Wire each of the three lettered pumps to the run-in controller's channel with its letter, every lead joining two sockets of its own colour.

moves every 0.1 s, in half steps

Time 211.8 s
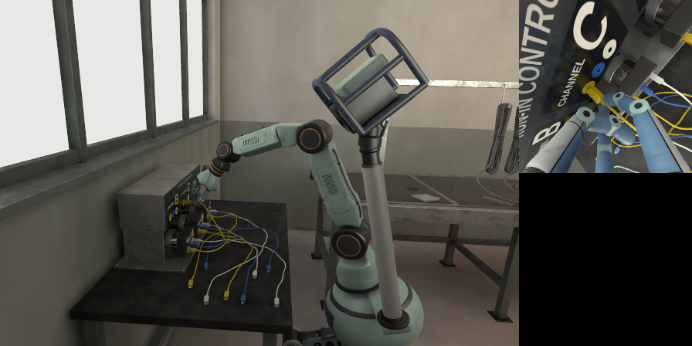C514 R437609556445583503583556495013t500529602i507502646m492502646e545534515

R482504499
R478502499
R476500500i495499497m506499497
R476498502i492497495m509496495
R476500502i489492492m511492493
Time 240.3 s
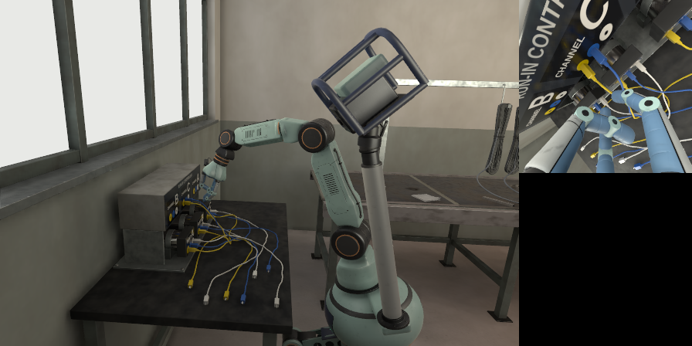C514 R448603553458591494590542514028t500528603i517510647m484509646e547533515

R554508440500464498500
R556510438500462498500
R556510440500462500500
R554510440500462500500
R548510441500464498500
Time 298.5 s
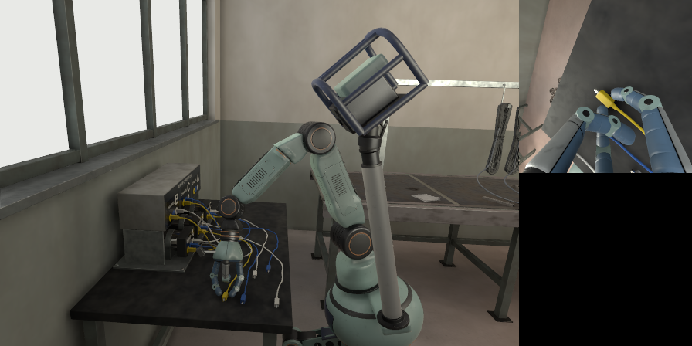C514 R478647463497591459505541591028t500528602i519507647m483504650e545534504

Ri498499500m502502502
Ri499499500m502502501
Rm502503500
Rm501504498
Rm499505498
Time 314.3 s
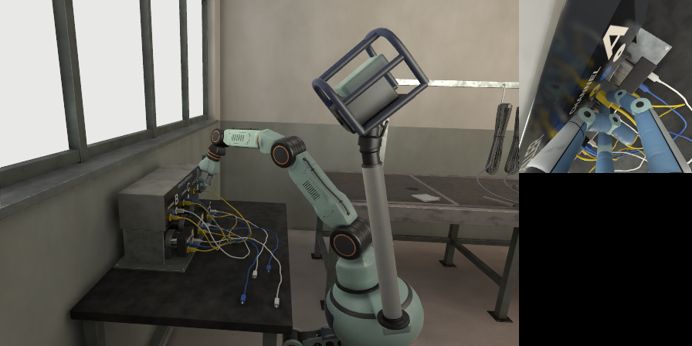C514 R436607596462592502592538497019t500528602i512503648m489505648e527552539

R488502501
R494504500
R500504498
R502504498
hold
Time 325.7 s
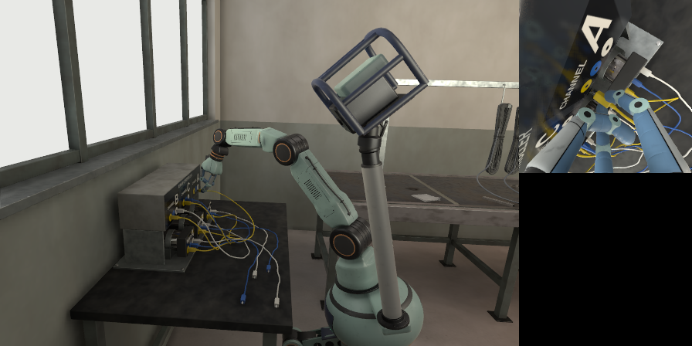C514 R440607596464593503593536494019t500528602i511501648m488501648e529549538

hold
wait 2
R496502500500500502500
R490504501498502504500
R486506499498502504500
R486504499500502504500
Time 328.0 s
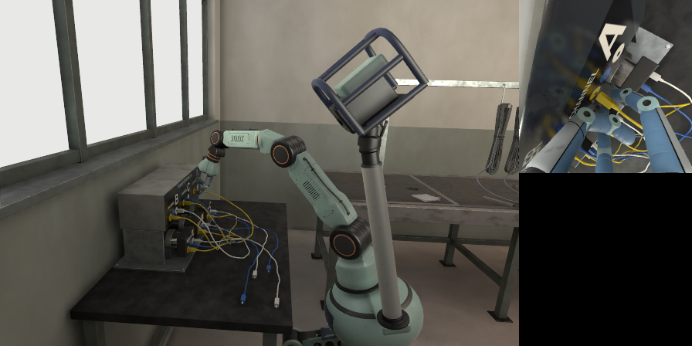C514 R435608596461592503592539493031t500528602i519509648m481508648e527551539

Ri502502500m499502500
Ri497500500m503500499
Ri494499499
Rm503500499
hold
Rm501501499
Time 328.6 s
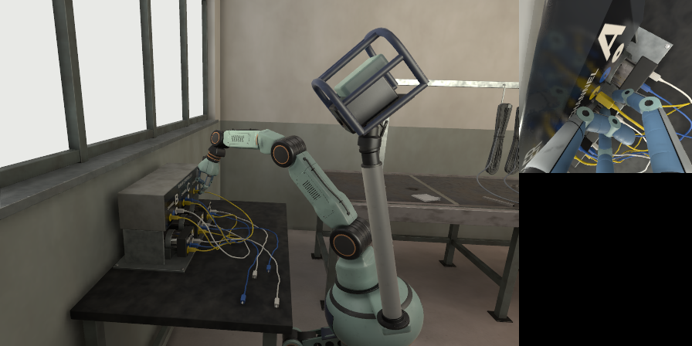C514 R435608596461592503592539493029t500528602i517510647m483509647e527551539

hold
hold
R504502500500500506500
R510502499501498512500
R518504499501498518500
R520508501501498522500
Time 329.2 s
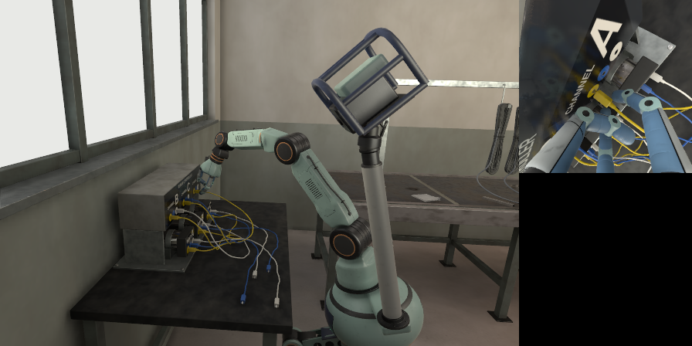C514 R437609596453588503588547494029t500528602i517510647m483510647e531547536

R518508501501498520500
R512506501501500514500
R506504500
hold
hold
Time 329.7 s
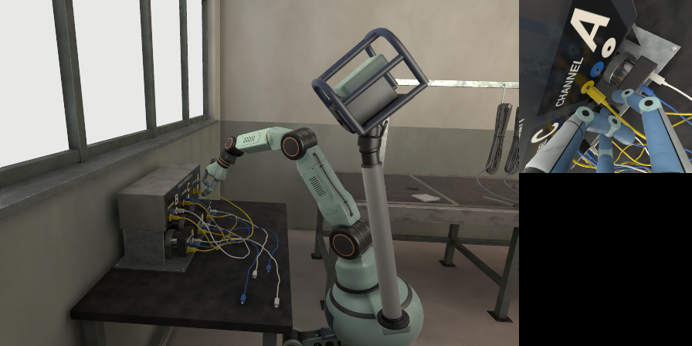C514 R440610596444583504583556495029t500528602i517510647m483510647e536543533

hold
Ri487493497m513493497
hold
hold
Ri493496498m508495498
Ri488494496m512493496
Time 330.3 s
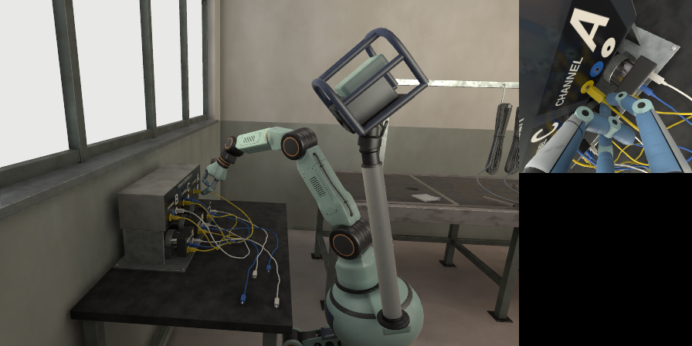C514 R440610596444583503583556495017t500529602i509505646m491505646e536543533

Ri484492492m516491493
Ri481491489m518490490
Ri478491486m521489486
Ri476492484m522491485
Ri475494484m522492485
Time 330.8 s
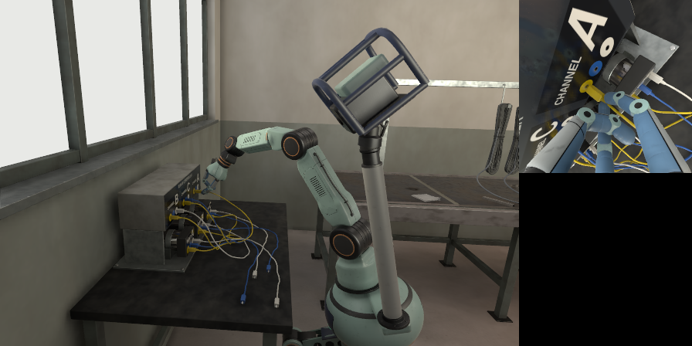C514 R440610596445583503583555494014t500528602i509502647m493502647e536543533

hold
hold
R490500499
R486498499
R480498499
R474498500
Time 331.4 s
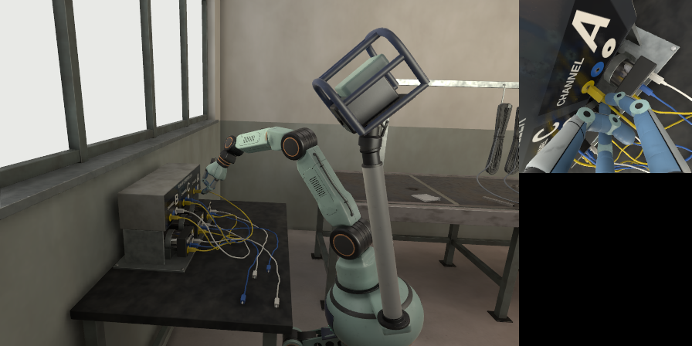C514 R439610596445583504583555495015t500528602i508504647m492504647e535544534

R470498498i494498496m505498496
R468500498i491494494m509495493
R472500500i489489490m512490490
R476502500500500498500i485481487m515484488
R482504499499500490500i485479486
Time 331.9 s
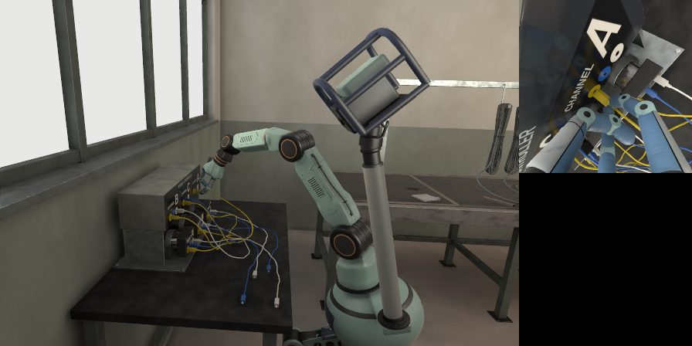C514 R436609596446584503584554495019t500528602i508509646m491509646e533546535

R490506499499500484500
R492506499499500482500
R492506499499500486500
R492504499499500492500
hold
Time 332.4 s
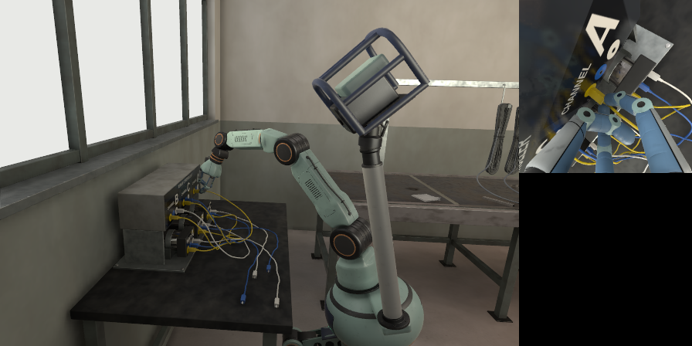C514 R437609596458591503591542494014t500528602i508501644m491502644e529549537

hold
hold
Ri510506499m489506499
hold
Ri511506499m489506499
Ri511505498m490505500
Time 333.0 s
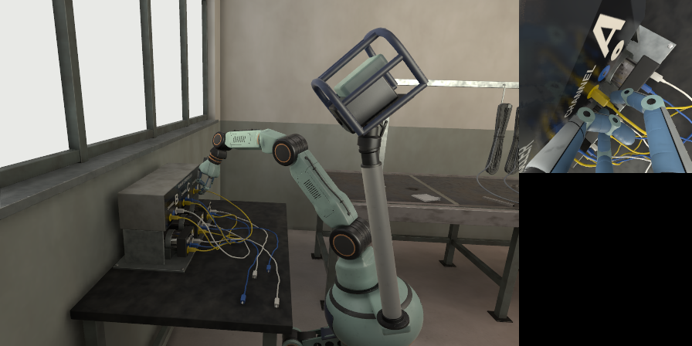C514 R436610596458591503591542494029t500528602i518507642m482507643e529550537

Ri504503502m498502502
Ri499502504m502501503
Ri496500504
hold
Ri497500501m502500501
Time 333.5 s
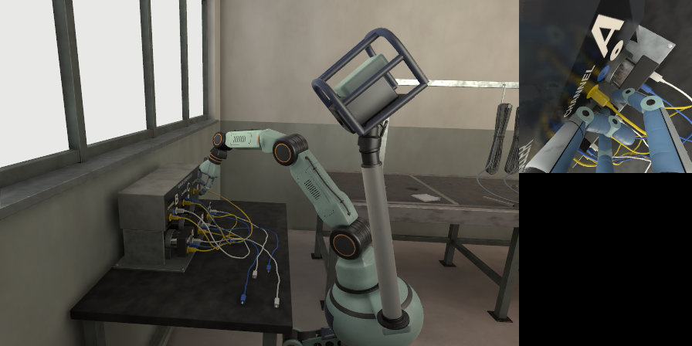C514 R436610596458591503590542494030t500528602i518509646m482509646e529549537

hold
hold
R504494500
R506488500
R514478495500498500500
R519470491500496500500
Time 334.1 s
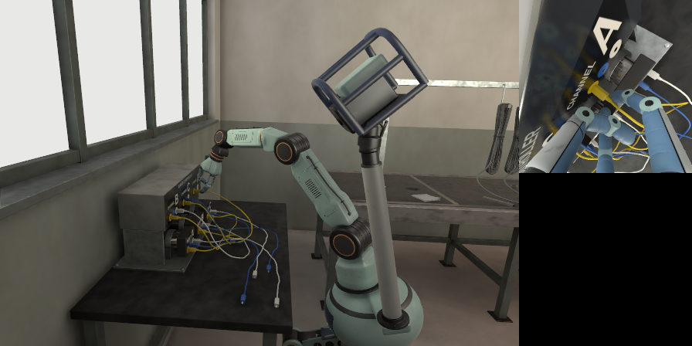C514 R438606595458591502591542495029t500528602i517510647m483509647e530548537

R528470474500492500500
R537478456500486500500
R546488435500478498500
R551500421500472498500
R551506413500470498500
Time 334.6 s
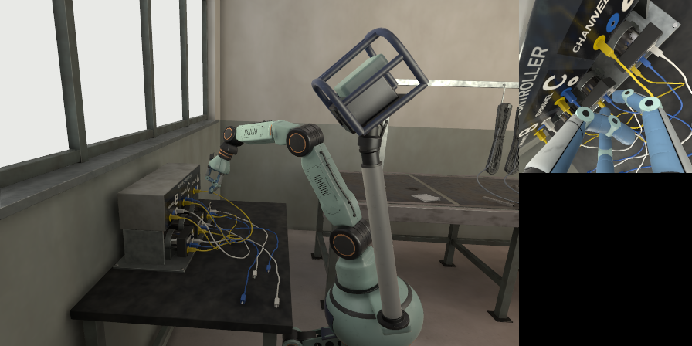C514 R449603579458591495590542512029t500528602i517510647m483509647e540539527

R552508408500468500500
R552508408500468498500
R552508408498468498500
R552510408498466498500
R552510408500468498500
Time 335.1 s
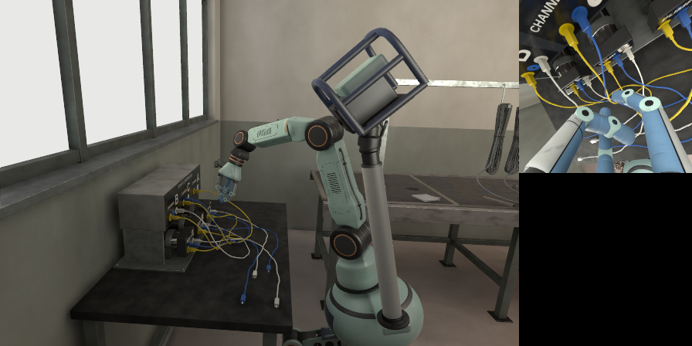C514 R464605554462591483583542538029t500528602i517510647m483509647e553531513

R548512409500468498500
R544518407500468498500
R536524406498468498500
R530528406498468498500
R526532406500468500500
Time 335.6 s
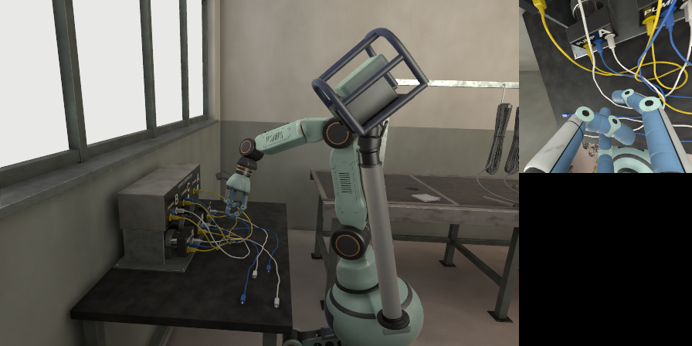C514 R474611528469591473568541560029t500528602i517510647m483509647e565527504

R526534404500468500500
R526534402498468498500
R524534404498468498500
R522534404500468500500
R524534404500468500500
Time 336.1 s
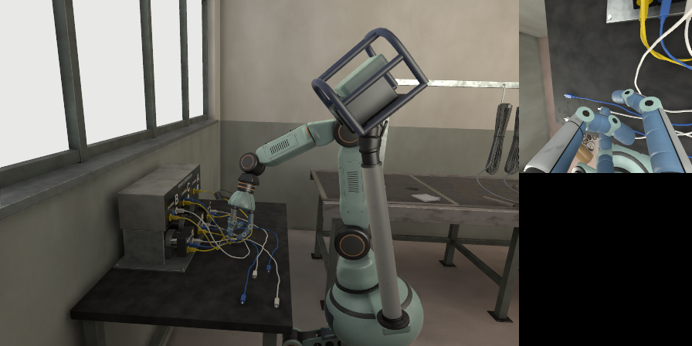C514 R481621502479591466548540578029t500528602i517510647m483509647e571526504

R526534404498468500500
R526534402498468500500
R524534404498470500500
R524534404500470500500
R522536412500470498500
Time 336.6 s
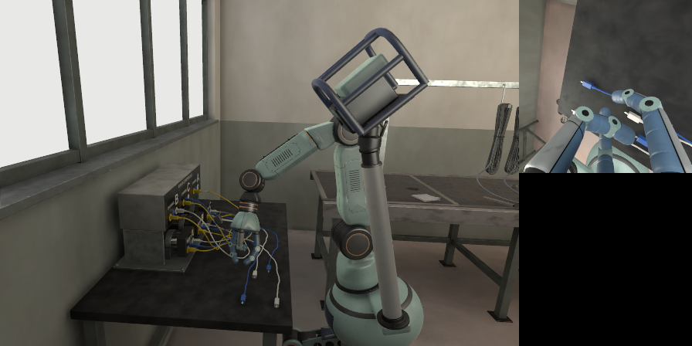C514 R489630476490592461523540589029t500528602i517510647m483509647e570527508

R519538425498472498500
R513536445498476500500
R508534463498482500500
R503526482498488500500
R500518494500494500500
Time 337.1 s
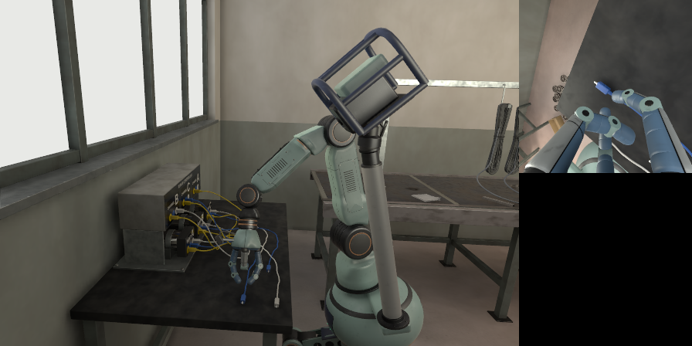C514 R491638465497591460507541591029t500528602i517510647m483509647e561528507

R500508500500498500500
hold
hold
R500500500
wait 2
R499508492
R499516484
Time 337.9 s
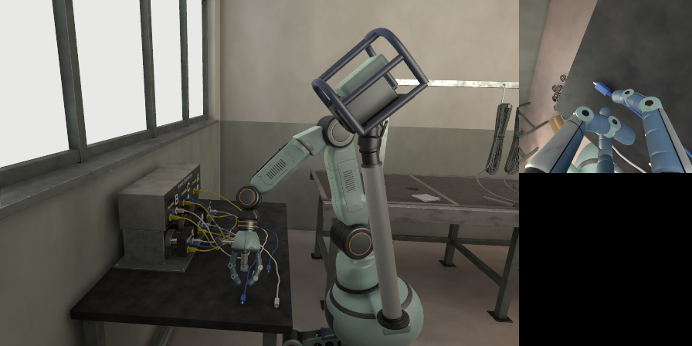C514 R491640464497591459507541591029t500528602i517510647m483509647e560529507

R496524476
R496528474
R499526480
R499520490
R500514496
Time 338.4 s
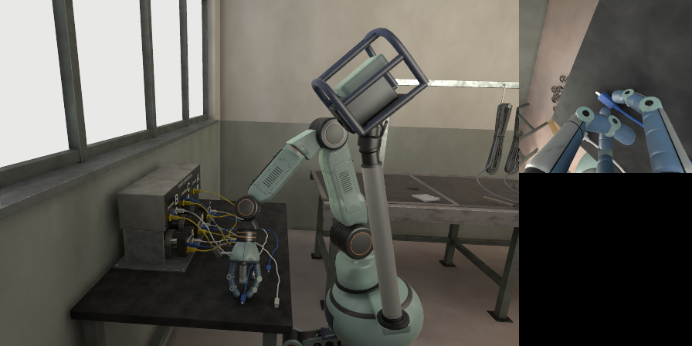C514 R491646459497591460507540591029t500528602i517510647m483509647e554530505

R500508496
hold
hold
Rm501501500
hold
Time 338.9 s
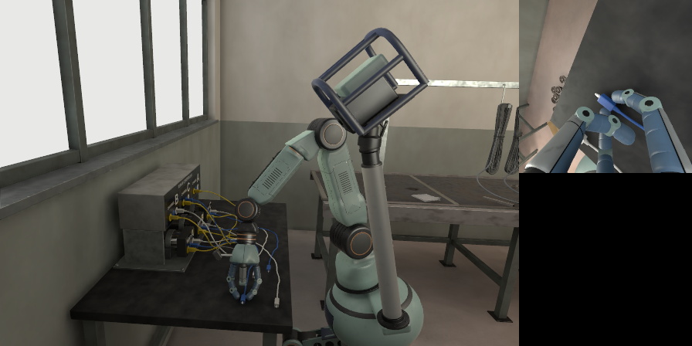C514 R491647459497591460507541591029t500528602i516510646m483509647e553530505

Ri500499500
hold
hold
hold
Ri491496500
Ri487493498m514492498
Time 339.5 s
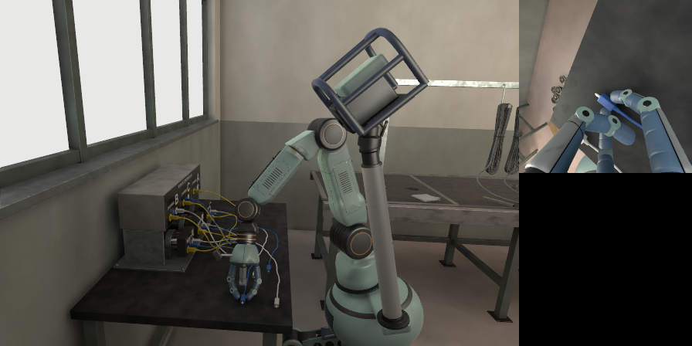C514 R491647459497591460507541591025t500528602i513507647m484509647e553530505

Rm513493498
Ri490494496
Ri485495493
Ri485497494m509498497
Ri486499494
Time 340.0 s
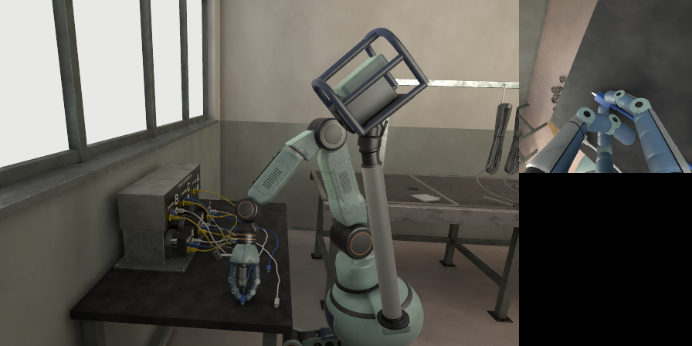C514 R491647459497591460507541591019t500528602i510501647m486505649e553531505

Ri488500495m511498496
Ri489501495
hold
hold
R500494500
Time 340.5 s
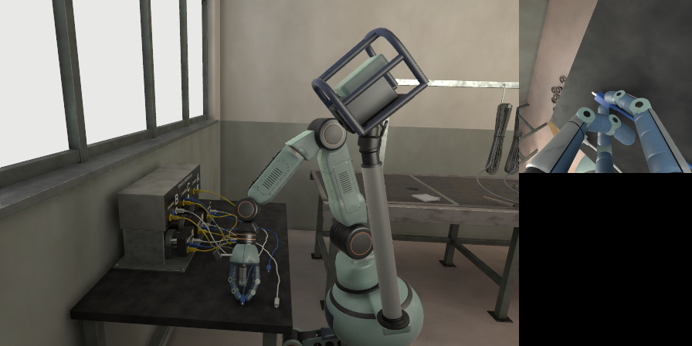C514 R491647459497591460507541591019t500528602i510501647m486505649e553530505

R498484502
R495466508500504500500
R491446517500512500500
R484428529500518500500
R476418540500524500500
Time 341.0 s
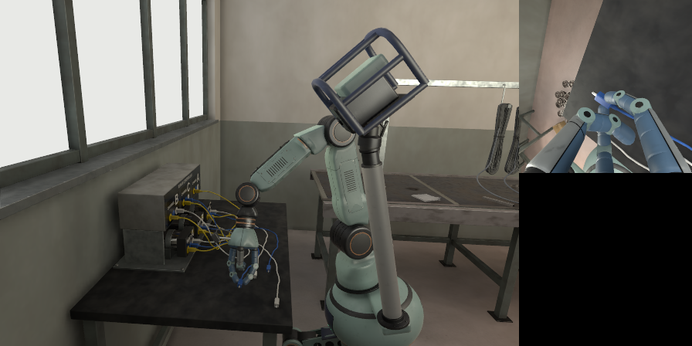C514 R488633463493591460516541590019t500528602i510501647m486505649e561528507

R473416550500526500500
R470420558500528500500
R466424564500528500500
R464432570500528500500
R467444580500528500500
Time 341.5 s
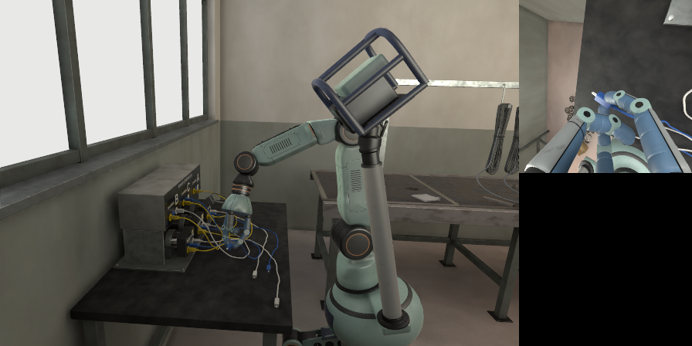C514 R479613481483591463539541582020t500528602i510501647m486505649e571526508

R470458588500530500500
R472472596500530500500
R474484602500528500500
R475490604502528500500
R473490606502530500500
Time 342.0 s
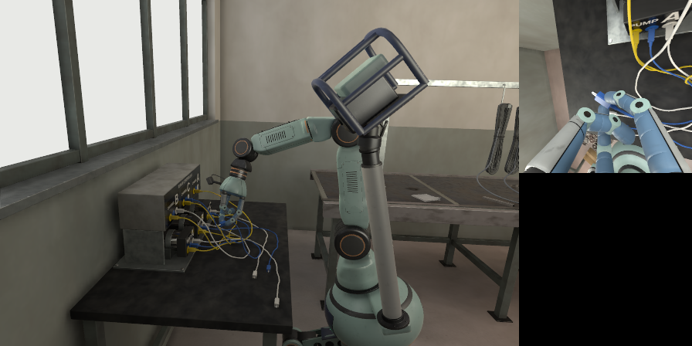C514 R471607508473591468560542569019t500528602i510501647m486505649e570527505

R473490606502530500500
R473490608502530500500
R473490606502530502500
R475490606500530502500
R475490606500530500500
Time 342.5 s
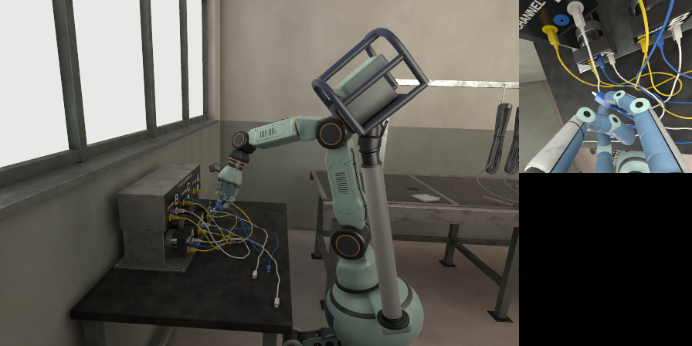C514 R464604537465591476576542549020t500528602i510501647m486505649e560528507

R473490606502528500500
R473492604502528500500
R475494604500530500500
R473496606500530502500
R473498606502530502500
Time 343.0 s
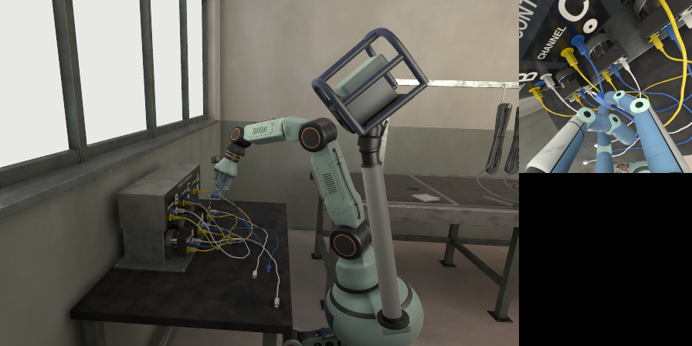C514 R457602566460591486587542527019t500528602i510501647m486505649e549533517

R473498606502530500500
R475498604502530500500
R475498604502528502500
R474500602502528502500
R472508592500528502500
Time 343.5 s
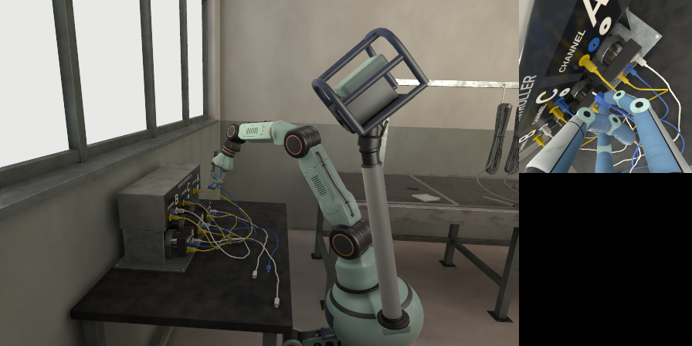C514 R450601594458591498591542503020t500528602i510501647m486505649e538541532

R469516572500526502500
R467522550502522500500
R466524528502516500500
R469520512500510502500
R472514504500506502500
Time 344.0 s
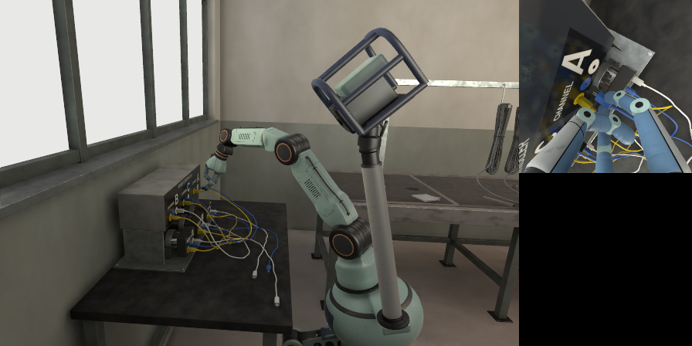C514 R441607604458591504590542489019t500528602i510501647m486505649e531549541

R480506499
R488502499
R496500500
hold
hold
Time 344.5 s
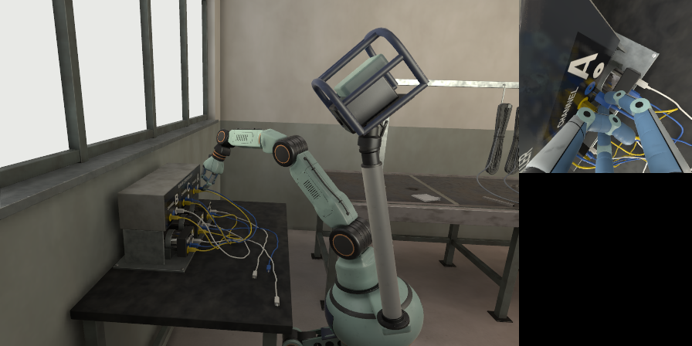C514 R439608604458591505590542489020t500528602i510501647m486505649e529551541

hold
hold
R496502502500498498500
R492504503502498496500
R490504503502498496500
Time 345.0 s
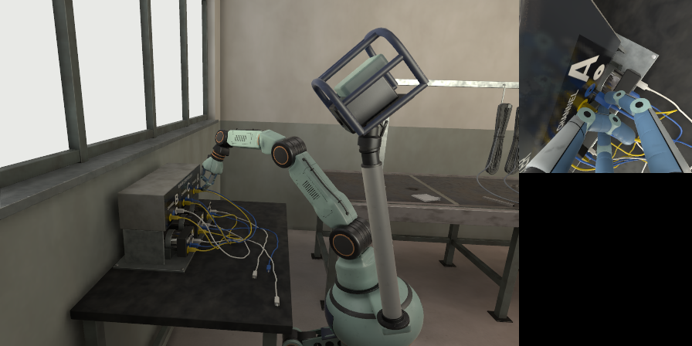C514 R438608605459591505591541490019t500528602i510501647m486505649e528553542

R488500501500498498500
R488500501
R486498501
R486496499
R486500501
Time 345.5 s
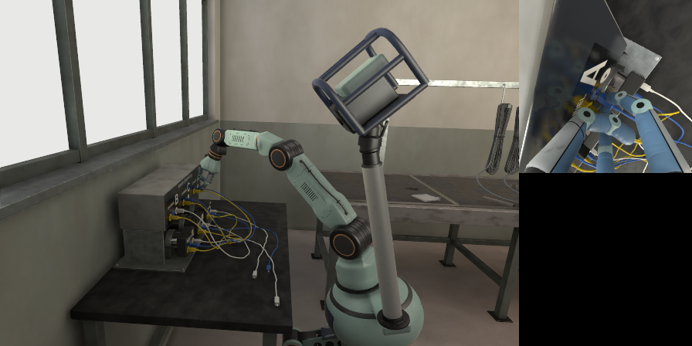C514 R435607605460592504591540490021t500528602i510505647m486508649e525556544

R488502501
R494504500
R500502498
R504502500
hold
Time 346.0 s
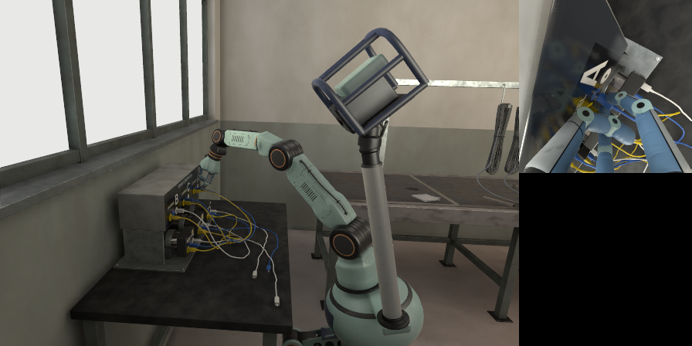C514 R436608605460592504591540490021t500528602i510504647m485506649e525556544

R500502500
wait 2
R498500500
R496498500
R492498501
R488498501
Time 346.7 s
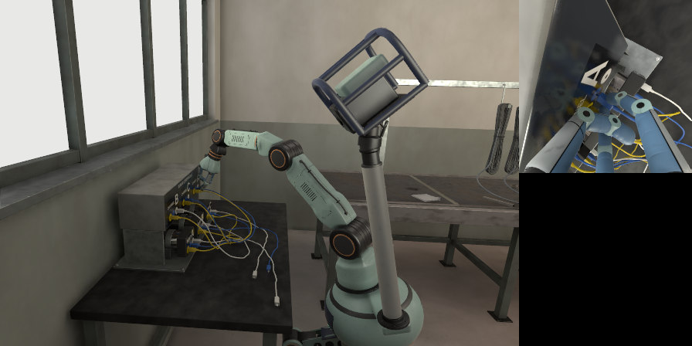C514 R435608605460592504591540490021t500528602i509505647m486507650e525556544

R488500501
R488500501
R498502500
R504504498
R508506499
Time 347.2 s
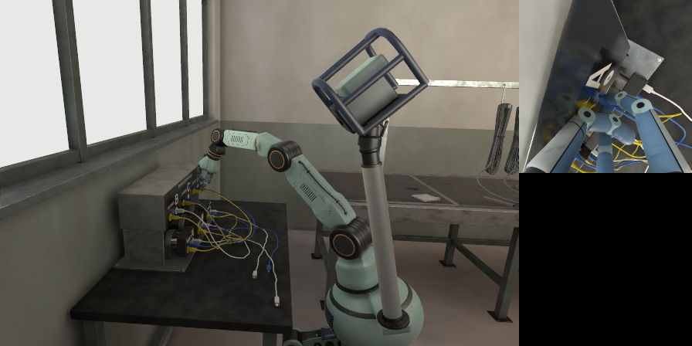C514 R434608605460592504591540490020t500528602i510504647m486506649e525557545

R508504499
hold
hold
hold
hold
R504500500
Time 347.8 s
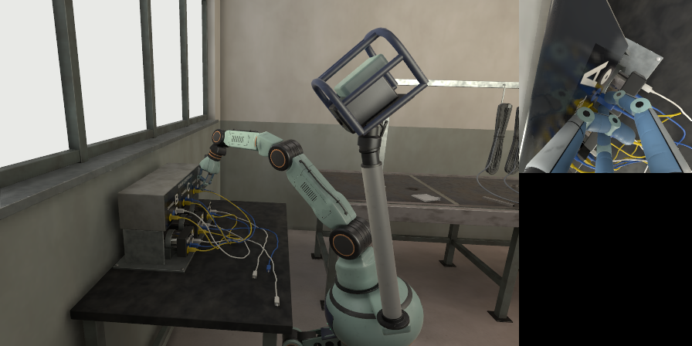C514 R435608605460591504591540490019t500528602i510501646m486504649e525556544

hold
hold
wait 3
R500500500
R498500500
R496500500
